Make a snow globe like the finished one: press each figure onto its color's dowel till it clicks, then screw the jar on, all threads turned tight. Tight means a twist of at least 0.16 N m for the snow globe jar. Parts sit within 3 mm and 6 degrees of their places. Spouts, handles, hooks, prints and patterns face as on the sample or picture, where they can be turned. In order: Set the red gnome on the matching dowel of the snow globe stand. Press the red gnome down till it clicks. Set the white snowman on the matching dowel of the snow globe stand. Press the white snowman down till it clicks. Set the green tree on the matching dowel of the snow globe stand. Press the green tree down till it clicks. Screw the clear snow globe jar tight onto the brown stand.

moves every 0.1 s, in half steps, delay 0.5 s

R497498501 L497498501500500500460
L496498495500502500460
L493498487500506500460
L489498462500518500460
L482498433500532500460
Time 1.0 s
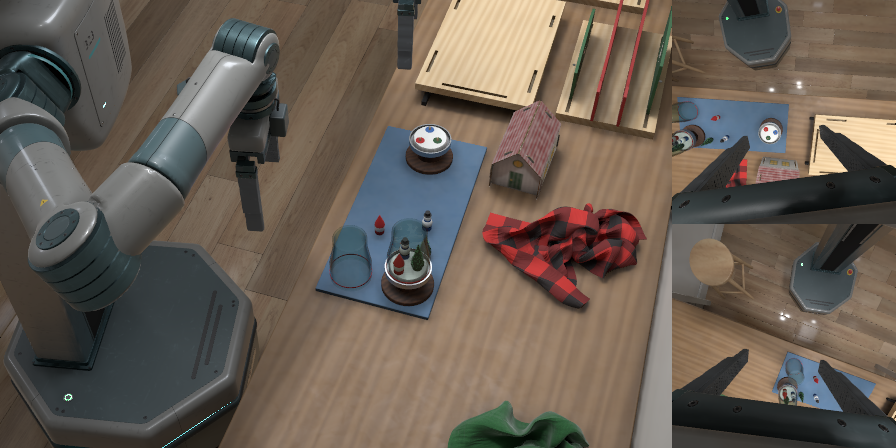C549 R467765492500600500512500599128e423712422 L525773589500600500512500599128e488718665

R499498502 L477500405500542500479
L472502389500548500500
L471514383498552499500
L469530382498554499500
L469556382498554499500e517528395
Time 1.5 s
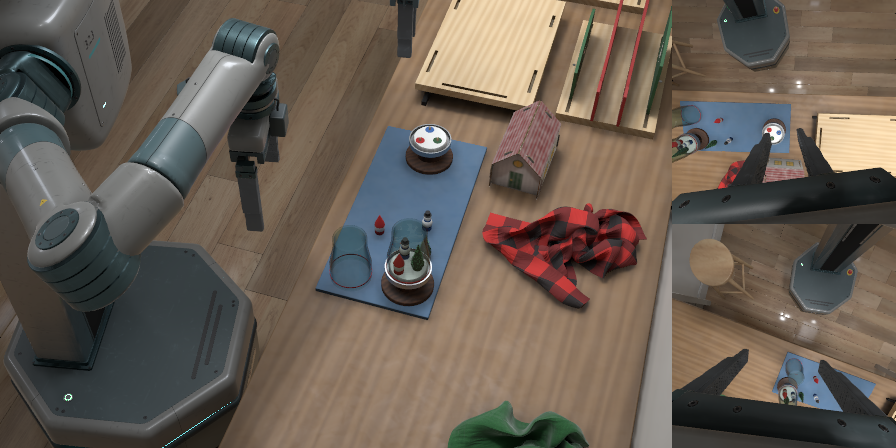C549 R466765492500600500512500599128e422712421 L524773585500600500518500598034e489718663

L469582382500554500500
L471600383500554500500
L469612382498554499500
L470614388498550499500
L473614396498546499500
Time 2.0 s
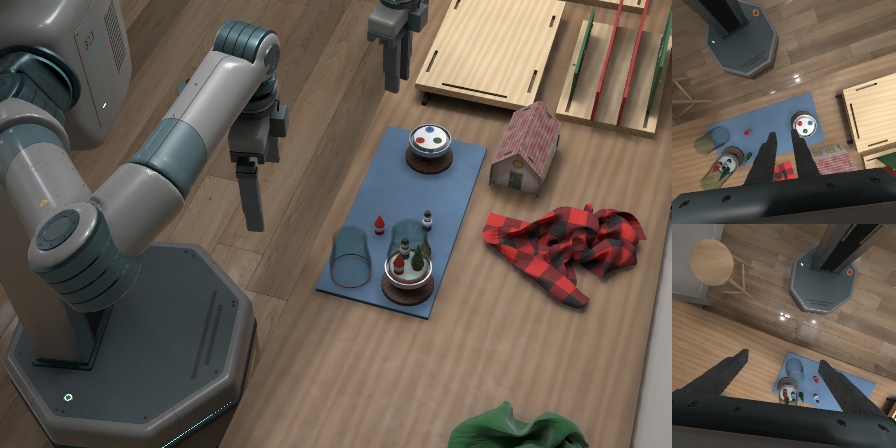C549 R467765492500600500512500599128e423712422 L518776561500600500552500585026e493720644

L480608420498536499500
L486598451498524499500
L494576478
L498548495
L497524501
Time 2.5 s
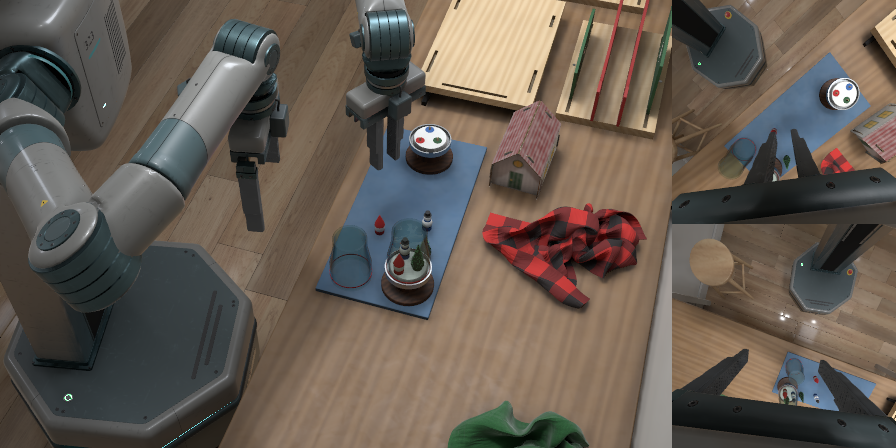C549 R467765492500600500512500599128e423712422 L513799536499600501581500559026e495731621

hold
L497502501498500499500
hold
hold
hold
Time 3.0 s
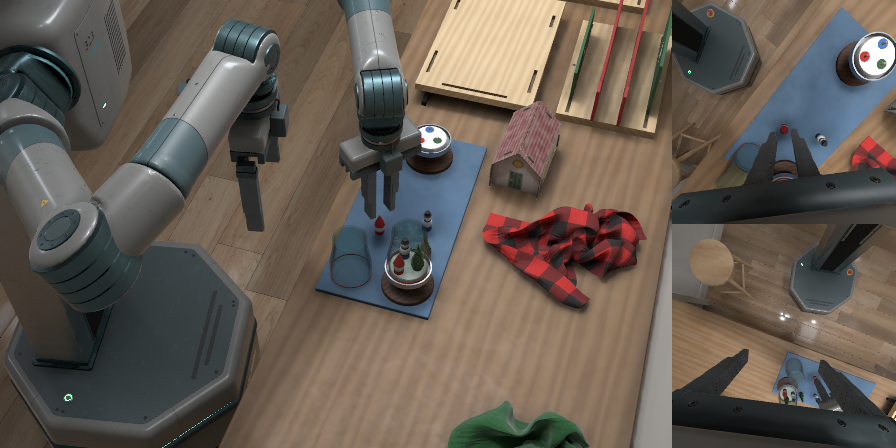C549 R467765492500600500512500599128e423712422 L511816527499600501588500547026e494743610

hold
L498496504
L497496505
hold
L497496505
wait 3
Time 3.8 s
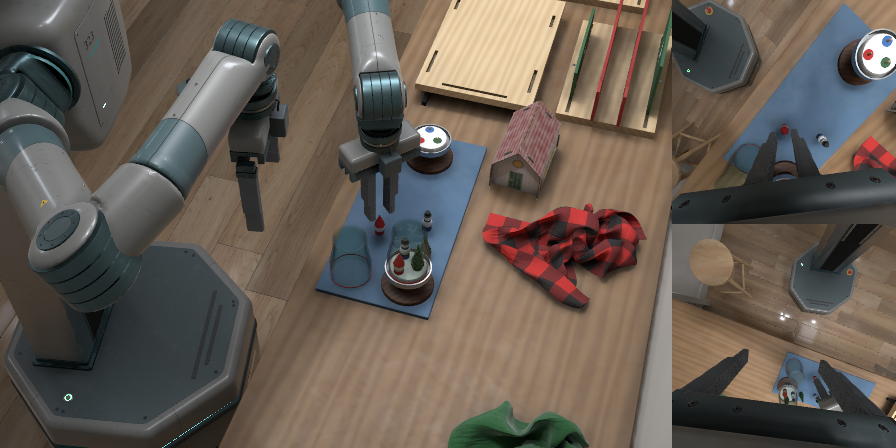C549 R467765492500600500512500599128e423712422 L511817527500600500588500547026e494744611

L498504499
L499514497
L499530497
L500546500
L499554502
L499554502500500500497
L497540501
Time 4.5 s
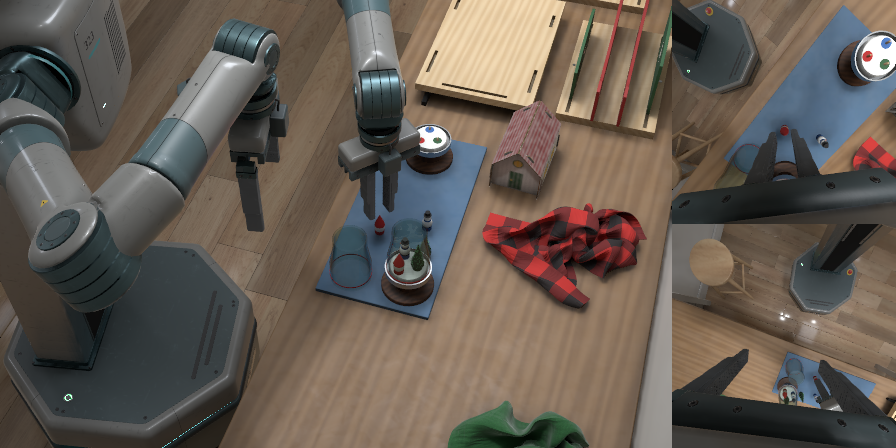C549 R467765492500600500512500599128e423712422 L510817528500600500588500547026e495743611

L496524503500500500497
L498512504
L499502502498500499497
hold
L499498502500500500497
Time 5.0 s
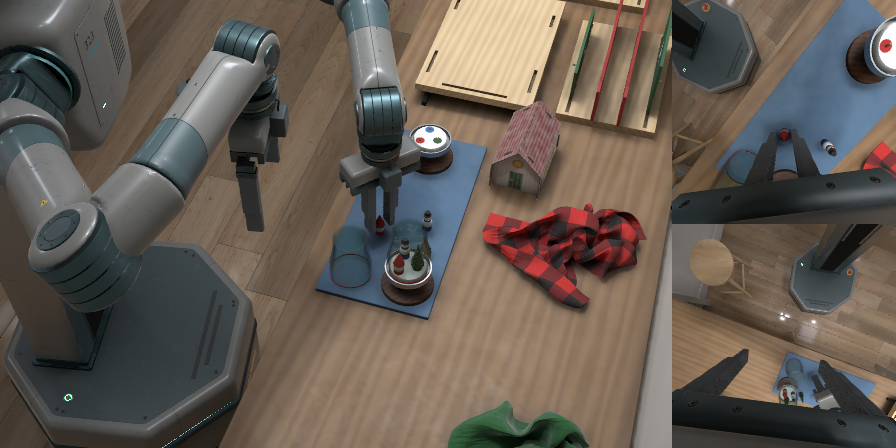C549 R467765492500600500512500599128e423712422 L511826527500600500588500547023e494749610

hold
hold
hold
hold
L503490511499494497500
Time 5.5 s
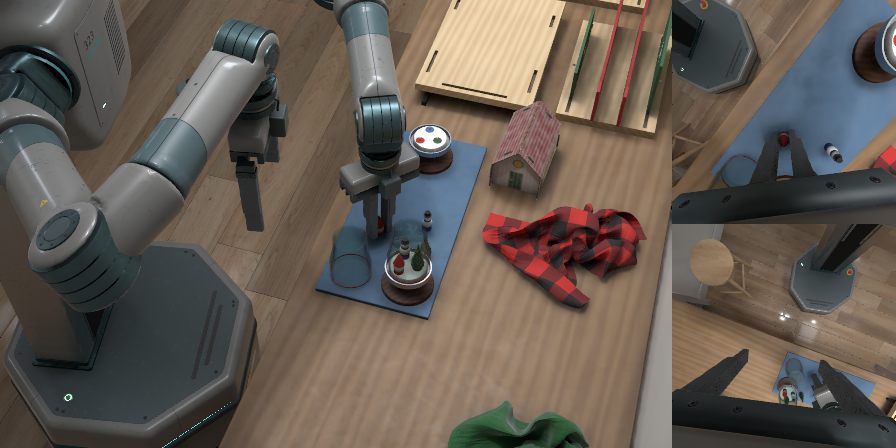C549 R467765492500600500512500599128e423712422 L511829527500600500588500547018e494751610

L508476523499482497500
L520448547500460500500
L528422570500438500500
L539406590500422500500
L542404598500414500500
L545428605499410502500
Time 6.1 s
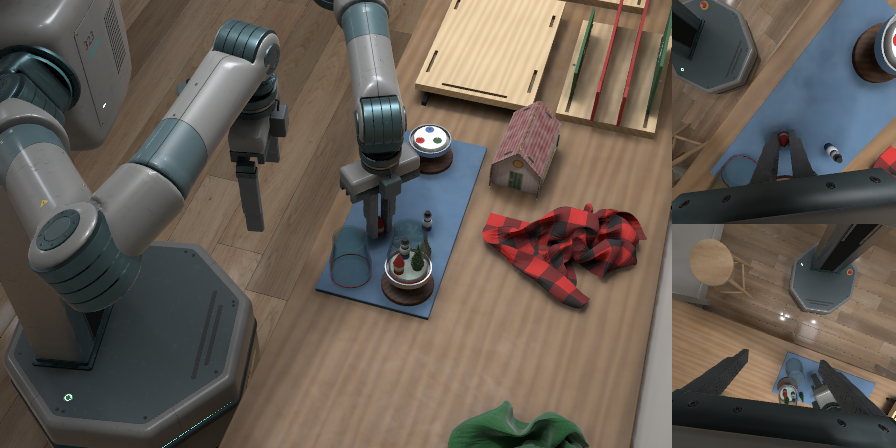C549 R467765492500600500512500599128e423712422 L511829527500600500588500548017e494751610

L545456605499408502500
L545480605500406500500
L543492604502408501500
L540496597502414501500
L535500586502424501500
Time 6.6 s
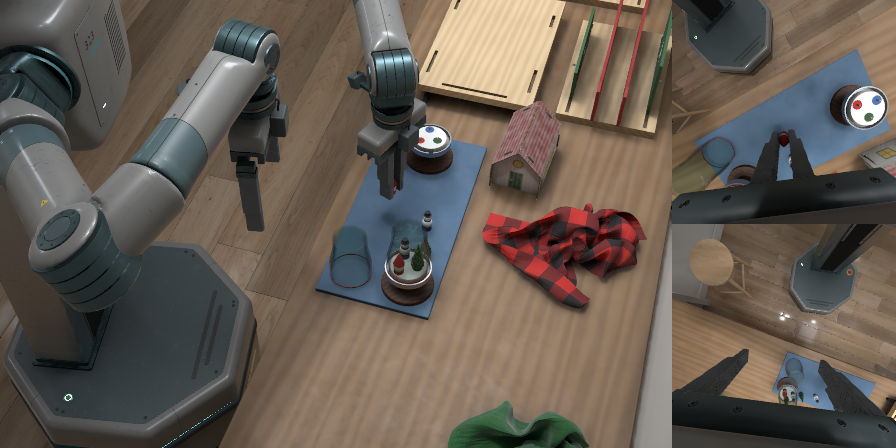C549 R467765492500600500512500599128e423712422 L517814541501600500559500581017e496742624

L525506562500446500500
L515514535500468500500
L505518516
L501518507
L498512504
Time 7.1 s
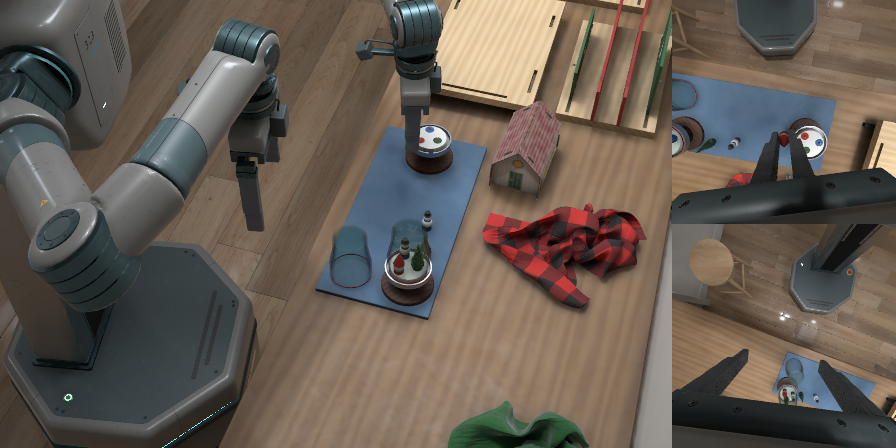C549 R467765492500600500512500599128e423712422 L527809563500600500496500600017e496739642

hold
L499500502
hold
hold
hold
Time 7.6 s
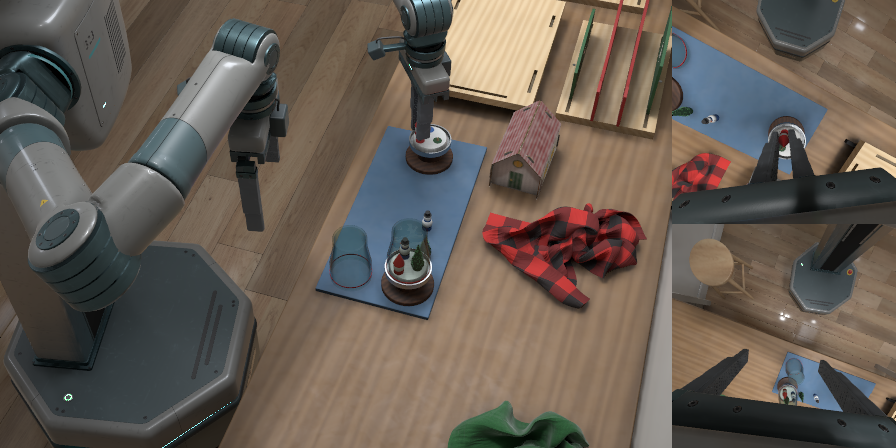C549 R467765492500600500512500599128e422712422 L531812571500600500471500596017e495741648

hold
L499498502500502500500
L499500502500504500500
L500506504
L498510504
L498514504
L499514502
L499510502
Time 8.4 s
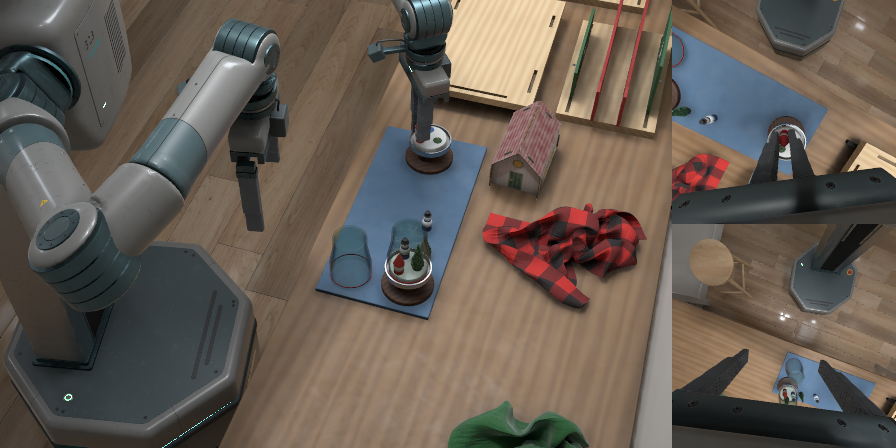C549 R467765492500600500512500599128e423712422 L531813571500600500471500596017e495741648

L499506502e501502498
Le499496497
hold
hold
hold
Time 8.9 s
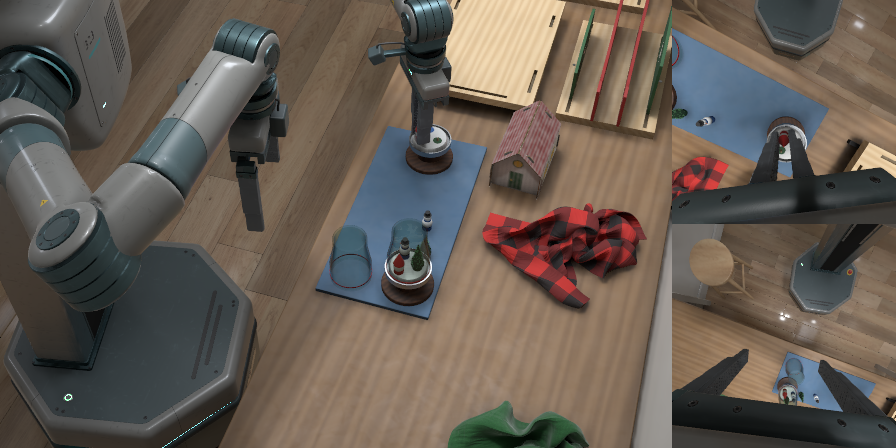C549 R467765492500600500512500599128e423712422 L531815571500600500473500596017e495742648

L499500502500502500508
L499498502
hold
L497494501
L496484503
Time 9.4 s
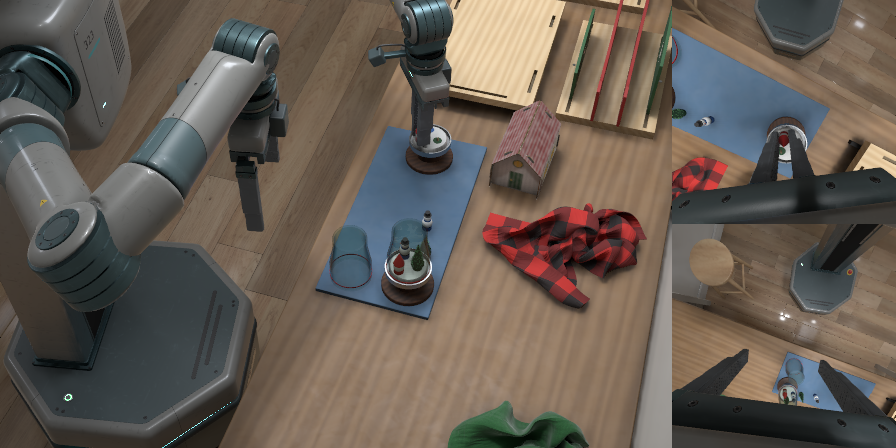C549 R467765492500600500512500599128e423712422 L531816571500600500473500596017e495742648

L496472503
L498450504
L499434502
L498436504
L497450505
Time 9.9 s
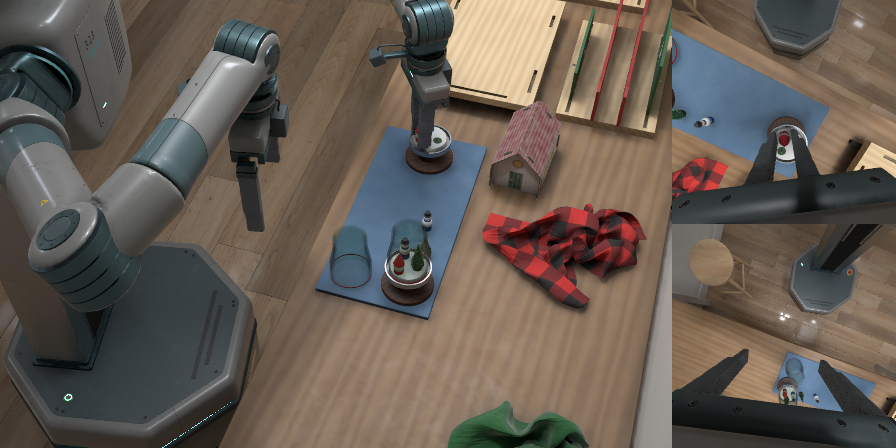C549 R467765492500600500512500599128e423712422 L531816571499600500474500596025e495742648

L498470504
L496486503
hold
hold
hold
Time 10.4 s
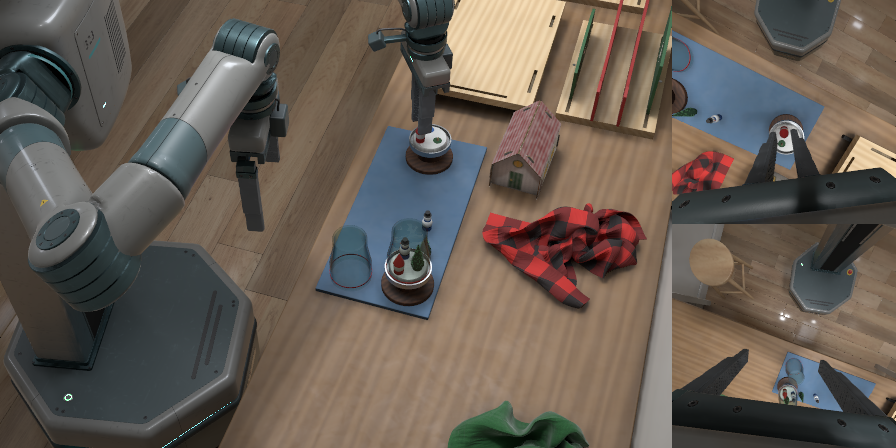C549 R467765492500600500512500599128e423712422 L531806571500600500474500596025e495736648

L497500505500500500475
L498502508
L498506508
L497512505
L498524504
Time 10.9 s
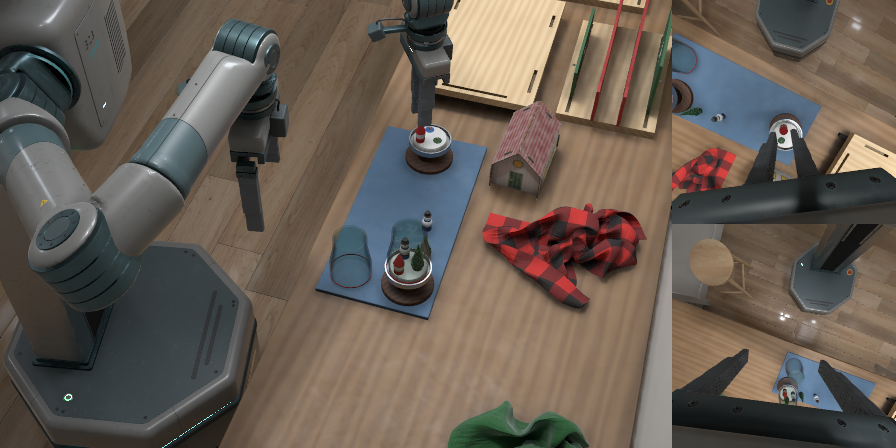C549 R467765492500600500512500599128e423712422 L531803571500600500474500596025e495735649

L497536501
L497542501
L496550503
L497554505
L498554504
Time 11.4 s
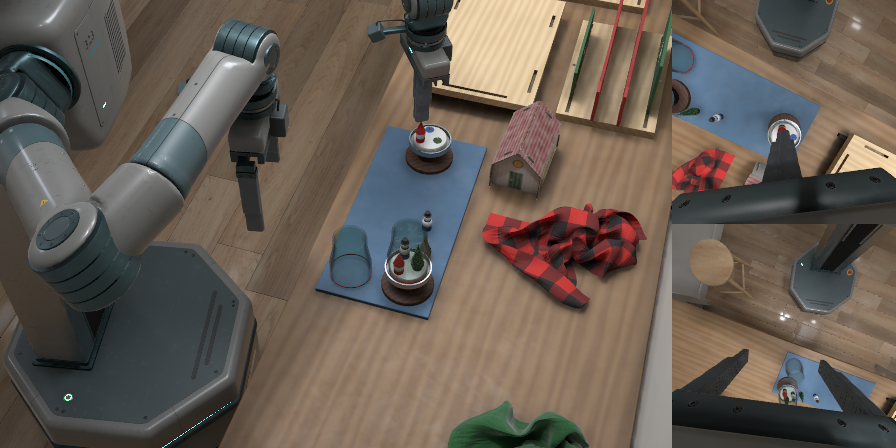C549 R467765492500600500512500599128e423712422 L531804572499600500474500596000e495735649

hold
hold
L497554505
hold
hold
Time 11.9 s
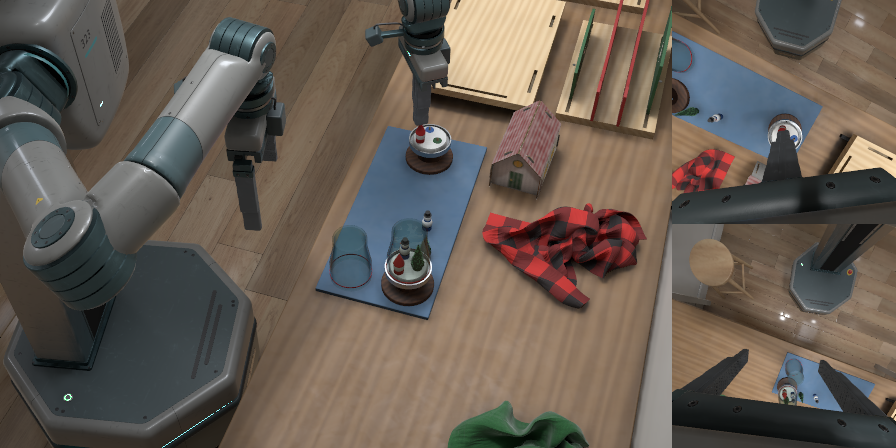C549 R466765493500600500512500599128e423712422 L531806572501600499473501596000e495737650

L497544505
L495532504
L495508504
L496484503502500501500
L496474498500502500500
L495470488500508500526
L494476460500528500500
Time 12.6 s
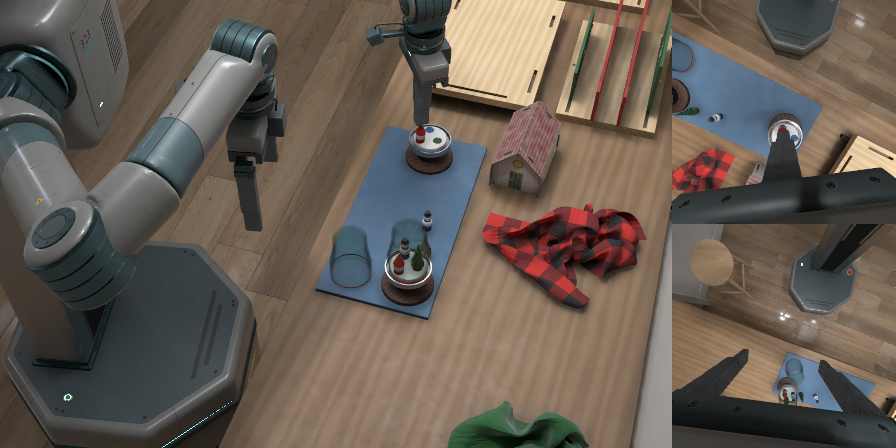C549 R466765492500600500512500599128e423712422 L531805572501600499474501596000e495737649

L496488429500548500500
L500496397500568500500
L503502378500580500500
L502508368499586497500
L500518368499588497500
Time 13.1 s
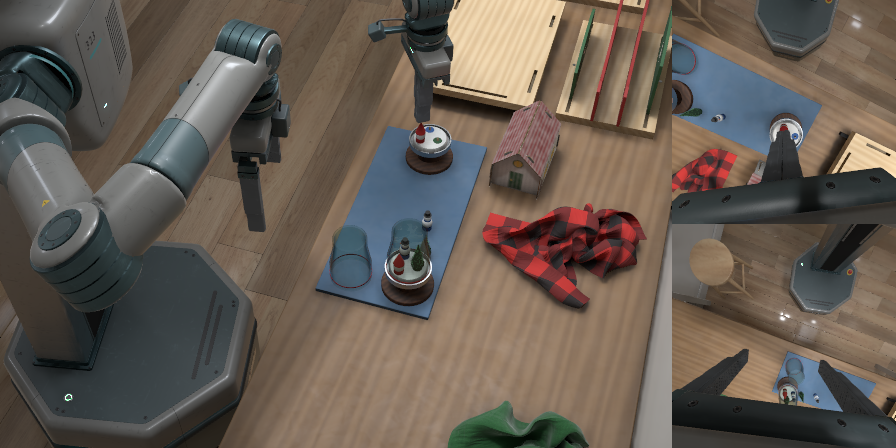C549 R467765492500600500512500599128e423712422 L531802571500600500476500597015e495735649

L500536376498584499500
L501554391498574499500
L501566423498554499500
L499566456499532497500
L500550484
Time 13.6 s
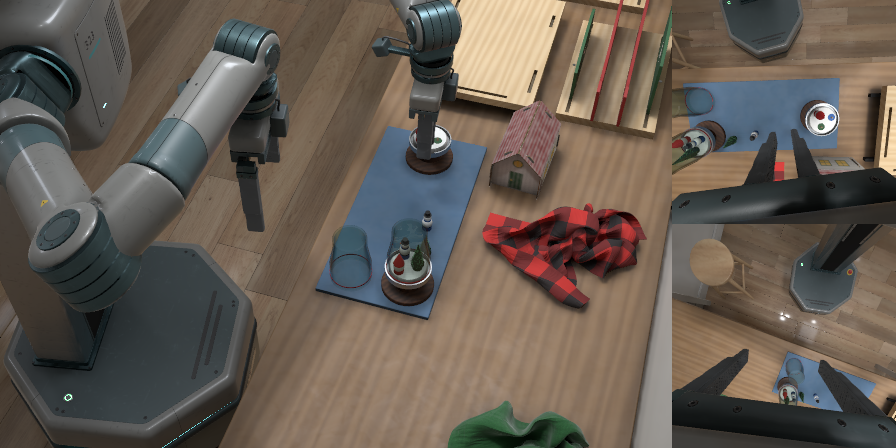C549 R467765492500600500512500599128e423712422 L531802548499600500528500596026e496736628

L498532495
L499514502498502499500
hold
hold
hold
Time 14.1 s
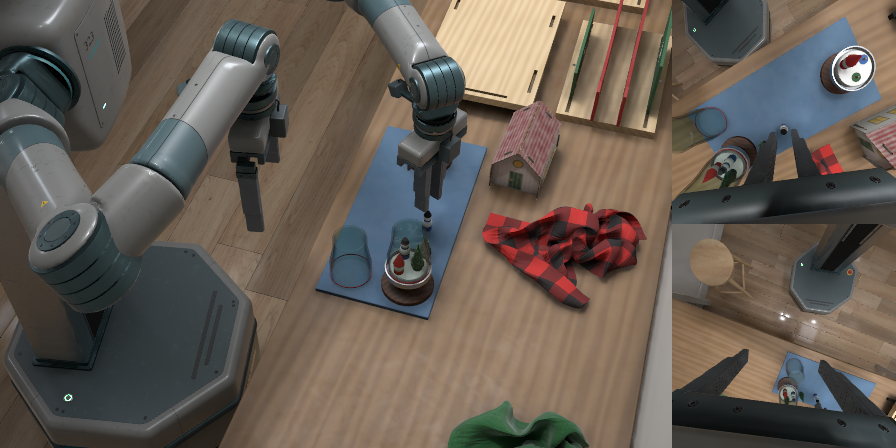C549 R467765492500600500512500599128e423712422 L532814529499600501566500575026e493743606

hold
L499506502
L499514502
L497530501
L497542501
L496552503
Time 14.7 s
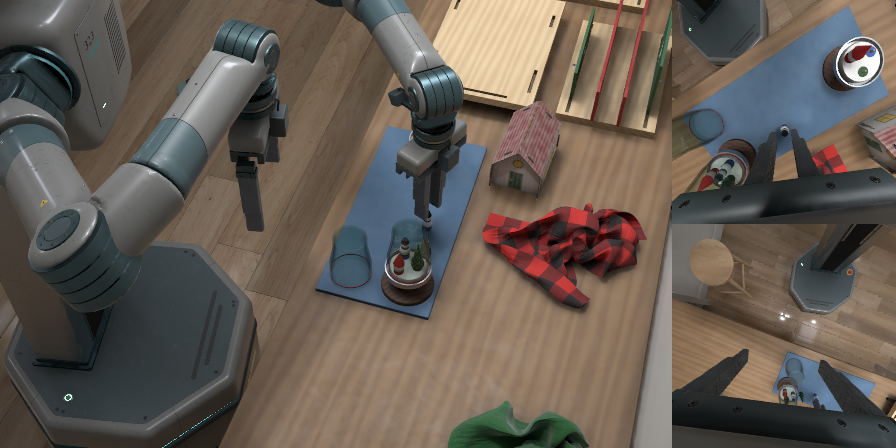C549 R467765492500600500512500599128e423712422 L532817529500600500567500574026e493745605

L498550504501500498497
L498538504
L499524502500500500497
hold
L497504501500500500497
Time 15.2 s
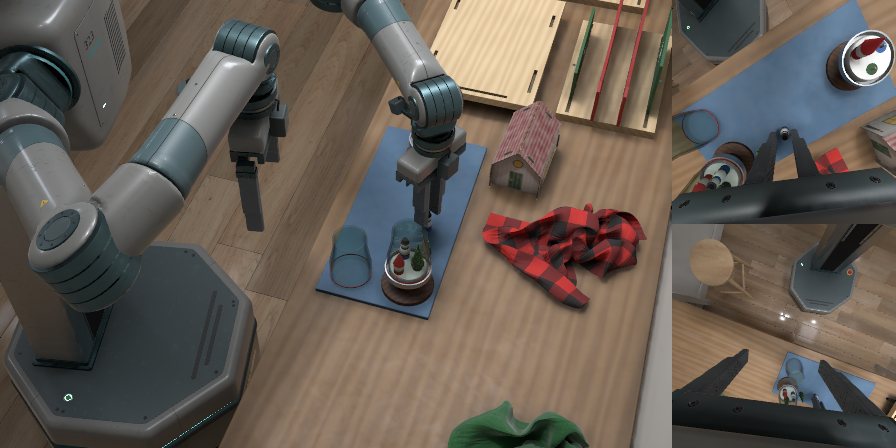C549 R467765492500600500512500599128e423712422 L532823529499600500567500574026e493748605

hold
L496498503500500500497
hold
hold
hold
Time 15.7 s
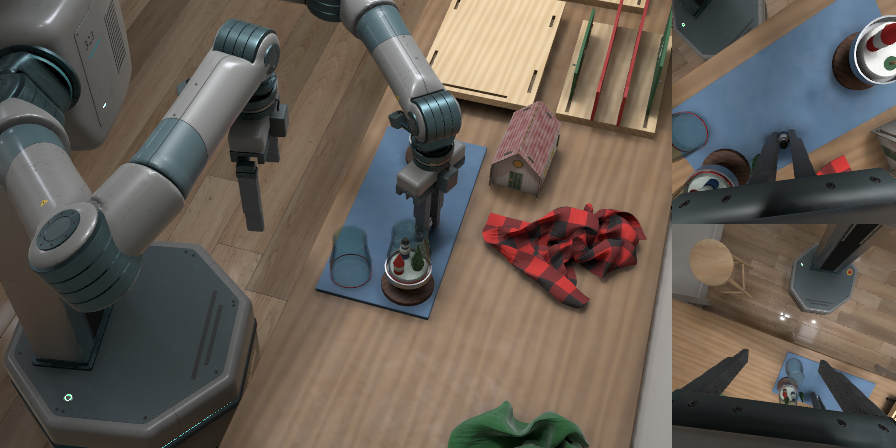C549 R467765492500600500512500599128e423712422 L532830529500600500567500574018e492752604

hold
L500490512498494499500
L502478526498486499500
L505448557500466500500
L506420588500448500500
L506396613500434500500
L507388625500428500500
L508394630500424500500
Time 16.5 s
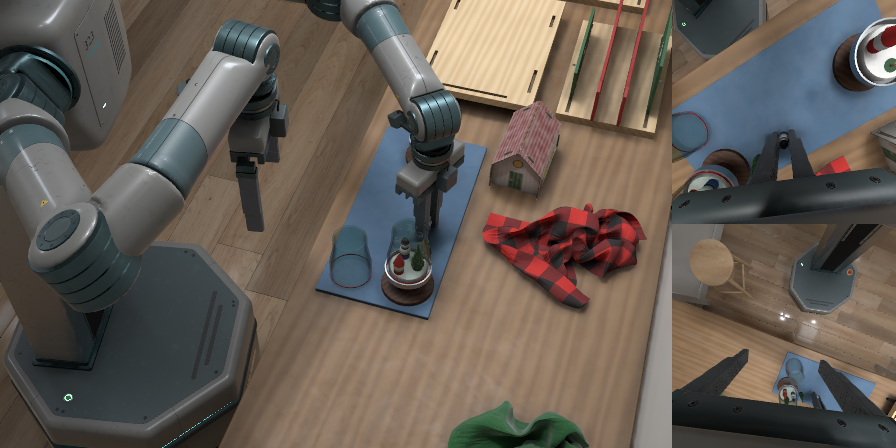C549 R467765492500600500512500599128e423712422 L532829529500600500566500576017e492752604

L508412630499424502500
L508442630501424503500e493466613
L507472625501426503500e491478600
L507504604502438501500
L503528577502454501500
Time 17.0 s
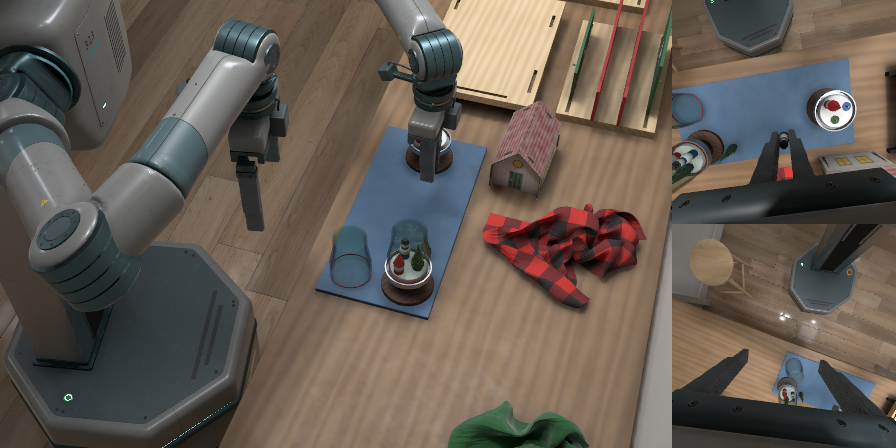C549 R467765493500600500512500599128e423712422 L534811549501600500530500595017e496742624

L501546544500474500500
L500554521
L499546506
L498530504
L498514504
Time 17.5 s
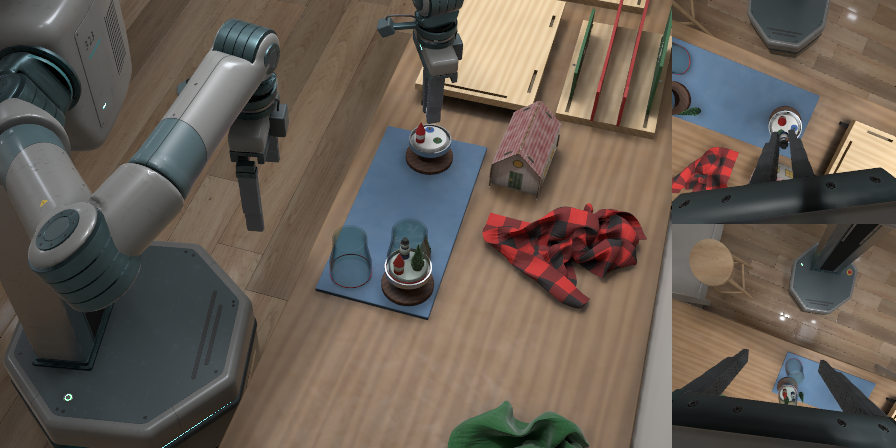C549 R467765493500600500512500599128e422712422 L536804575500600500475500597017e494736650

hold
hold
hold
hold
hold
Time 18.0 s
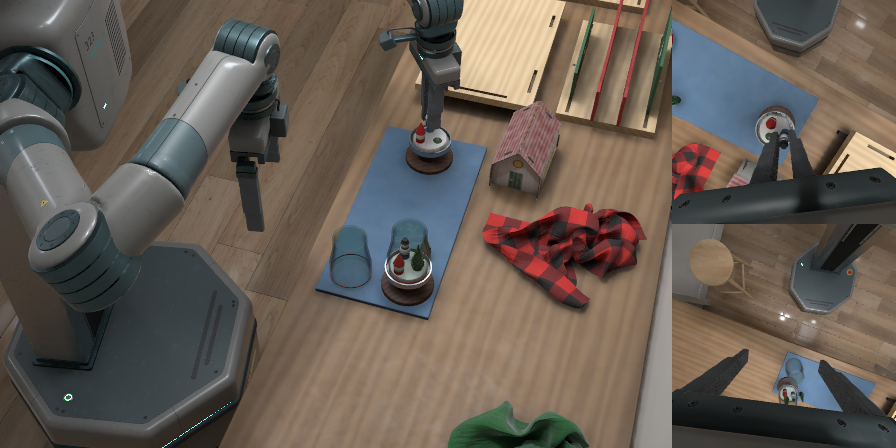C549 R467765492500600500512500599128e422712422 L536812578500600500471500596017e494740653

L497498501
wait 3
L498500504
hold
L498506504
L498510504
L498514504
L499514502
L499510502
hold
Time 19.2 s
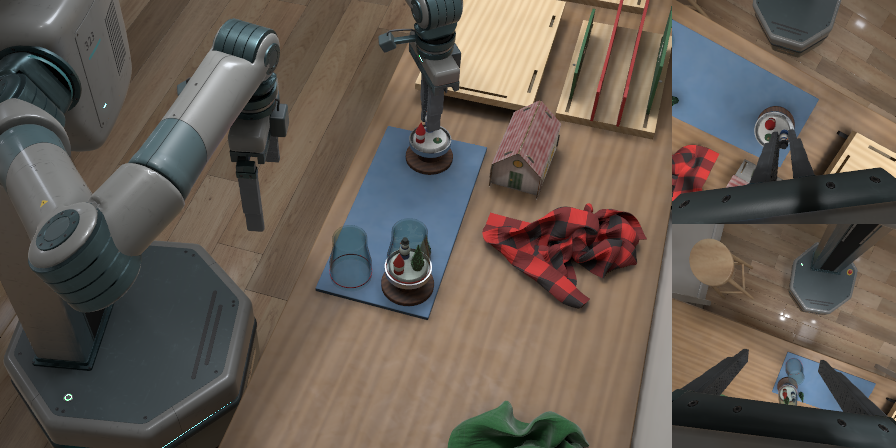C549 R467765492500600500512500599128e423712422 L536813578500600500471500596017e494741653

hold
hold
hold
L499500502500500500507
L499498502
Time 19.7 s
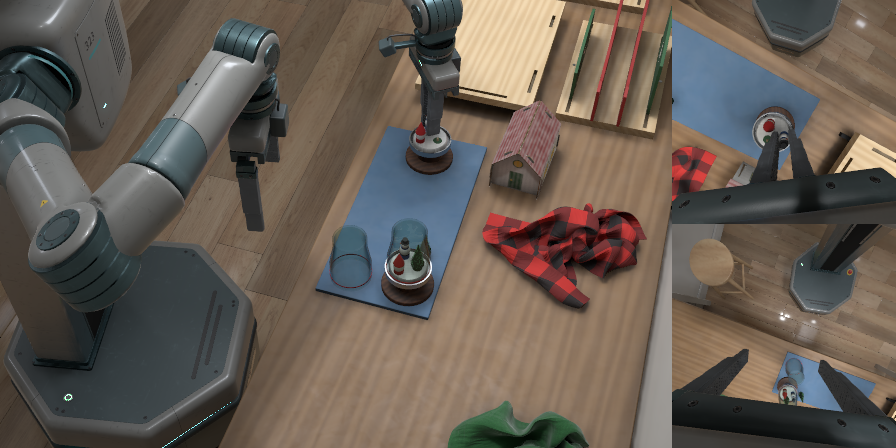C549 R467765492500600500512500599128e423712422 L536816578500600500471500596017e494742653

hold
L497494501
L496486503
L496474503
L498452504
L499436502
L499436502
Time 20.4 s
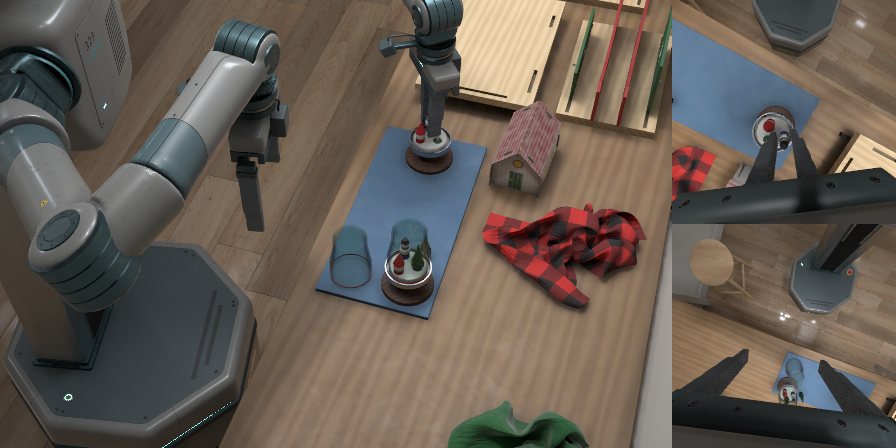C549 R467765492500600500512500599128e423712422 L536816578500600500471500596024e494742653

L497450501
L497470501
hold
hold
hold
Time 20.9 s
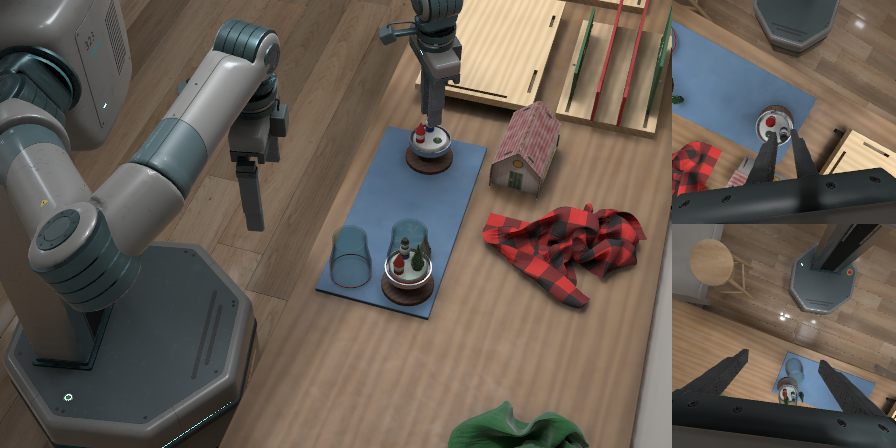C549 R467765492500600500512500599128e423712422 L536808578500600500471500596024e494739653

L499500502500500500476
L499502502
L499506502
L499514502
L499524502
L497534501
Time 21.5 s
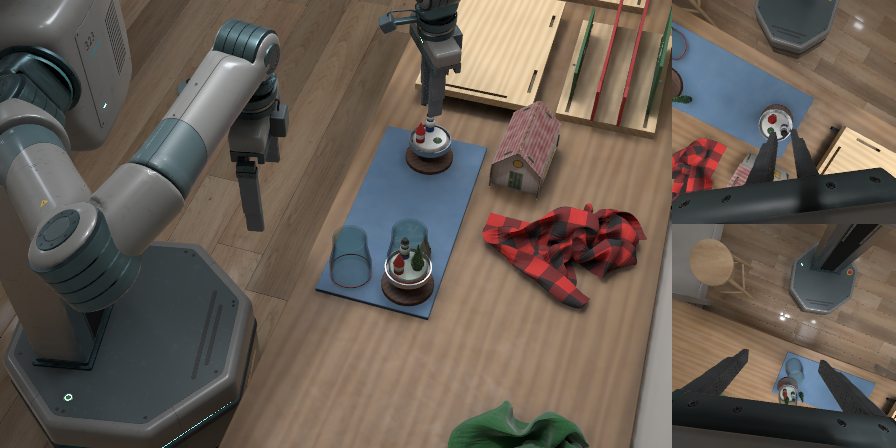C549 R467765492500600500512500599128e423712422 L536803578500600500471500596024e494736653

L497540501
L496550503
L498556504
L498558504
hold
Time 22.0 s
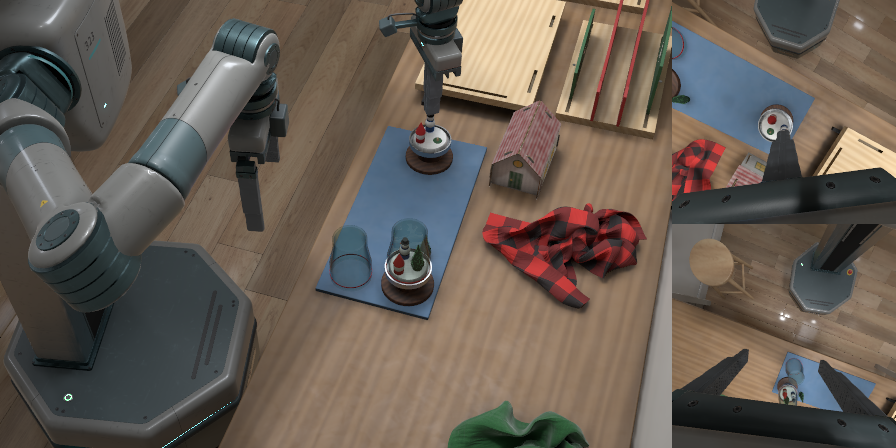C549 R467765492500600500512500599128e423712422 L536805578500600500471500596000e494737653

hold
hold
hold
R504500502 L504502502500500500510
L504502502500500500505
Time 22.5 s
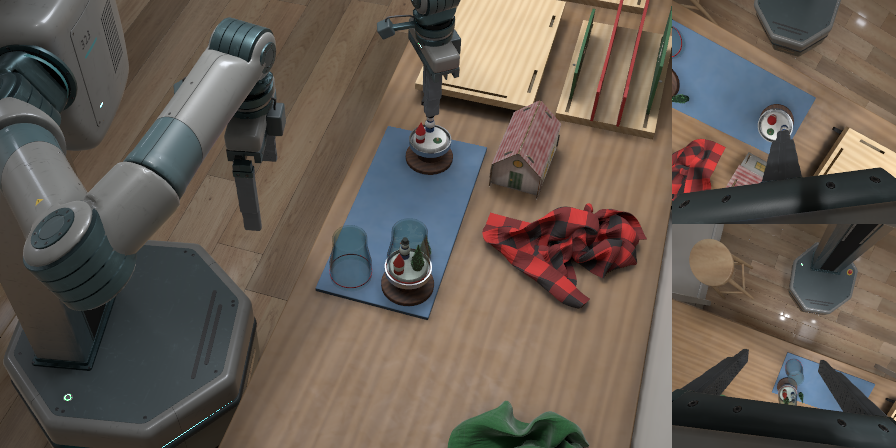C549 R466765492500600500512500599128e423712422 L536806578502600500471501596000e494738653

hold
hold
hold
hold
L499500502
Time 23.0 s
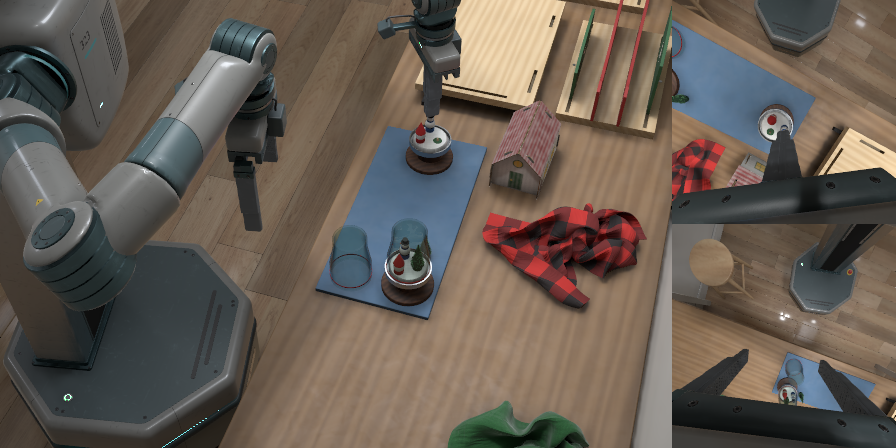C549 R466765492500600500512500599128e423712422 L536806578501600500471500596000e494738652

R499500502
L496498503
L497492501
L496484503
L499476502
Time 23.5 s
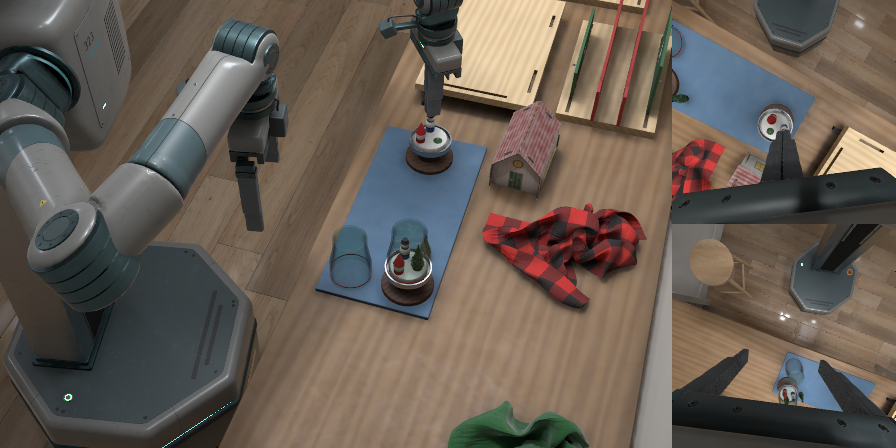C549 R466765492500600500512500599128e423712422 L536806578501600500471500596000e494737653

L498470504
L499474502
hold
hold
hold
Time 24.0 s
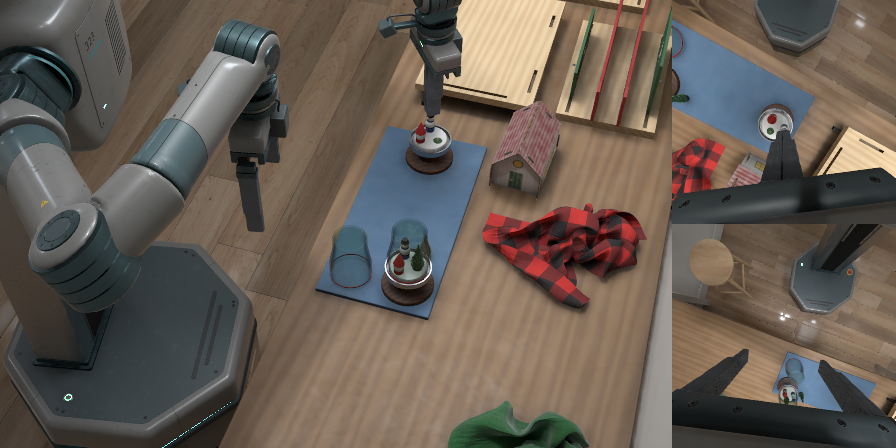C549 R467765492500600500512500599128e423712422 L536805578501600500471501596000e494737653

L496500503500496500525
L496502503500490500500
L495504502501482503500
L495508502501476503500
L496518500499480502500
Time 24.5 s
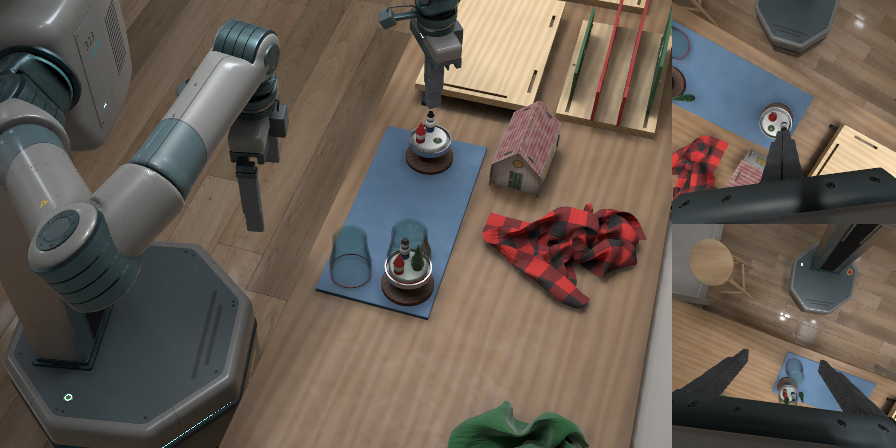C549 R467765492500600500512500599128e423712422 L536801578501600500471501596000e494735653

L497530501
L496544503
L496552503
L498554504
L499550502500500500497
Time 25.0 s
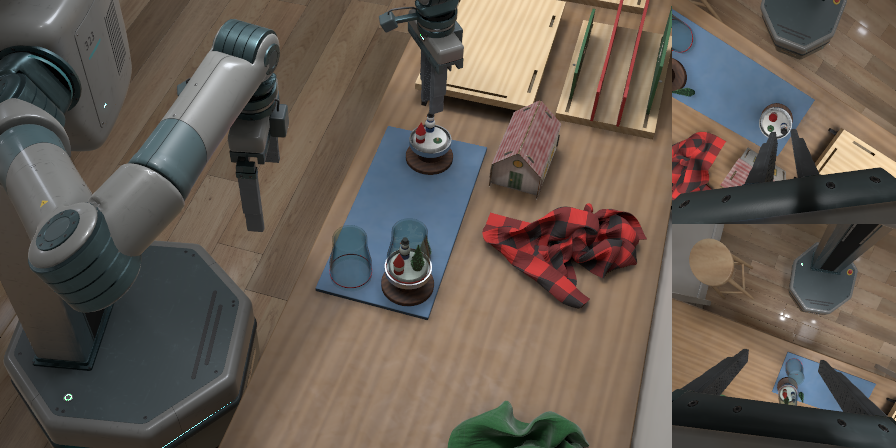C549 R467765492500600500512500599128e423712422 L536802578500600500462500593025e494735653

L497538501
L497522501
L499510502500500500497
hold
L499500502500500500497
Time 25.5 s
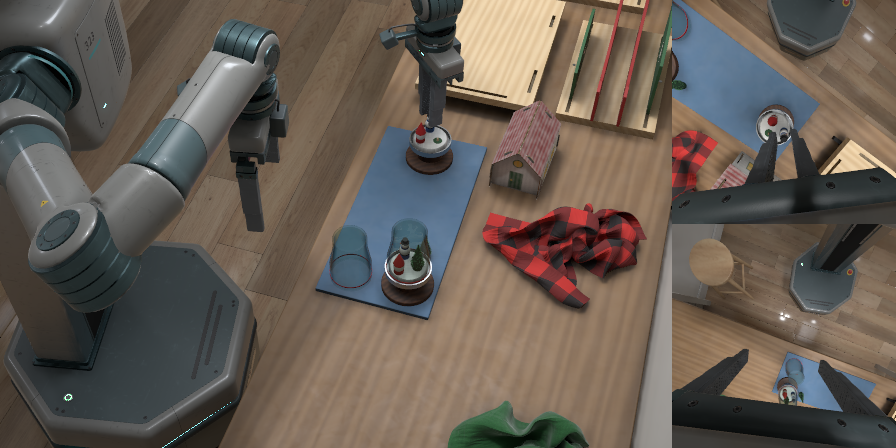C549 R467765492500600500512500599128e423712422 L536811578500600500458500591025e494740653

hold
hold
hold
hold
L497498501498504499500
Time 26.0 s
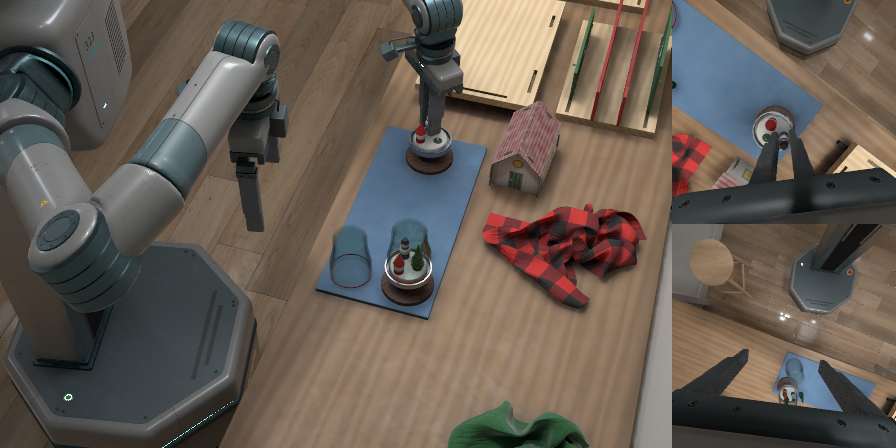C549 R467765492500600500512500599128e423712422 L536816578500600500458500591019e494743653

L497498501498510499500
L499498502500516500500
L498498504500520500500
L499498502500516500500
L497498501500512500500
hold
L497498501500504500497
hold
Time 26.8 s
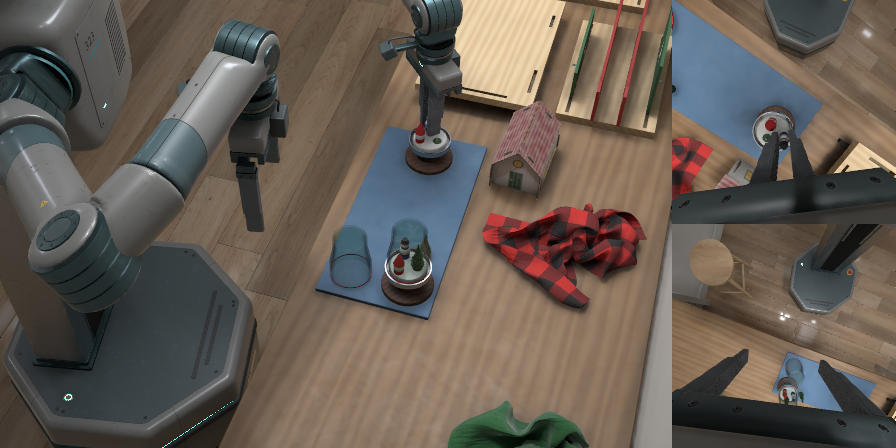C549 R467765492500600500512500599128e423712422 L536816578500600500462500593018e494743653

hold
hold
hold
hold
hold
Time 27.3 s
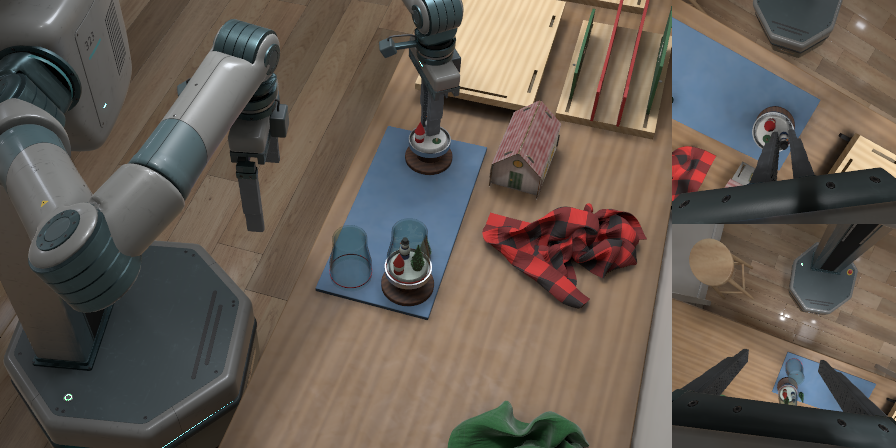C549 R467765492500600500512500599128e423712422 L536816578500600500470500595018e494743653

hold
L498502504
L498504504
L498504504498506499500
L499504502500512500500
L499504502500514500500
L496504503500514500500
L496504503500510500500
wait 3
L498500504500500500507
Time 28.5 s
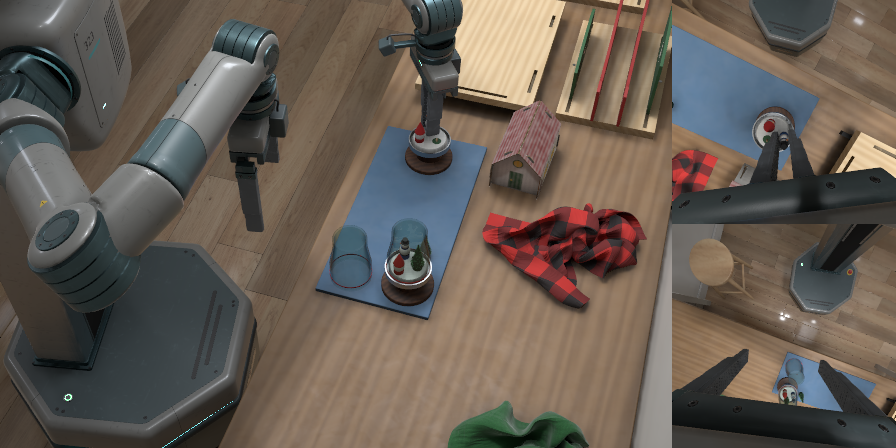C549 R466765492500600500512500599128e423712422 L536816578500600500475500597017e494743653

L498498504
L498496504
L497492501
L497492501
L497494501
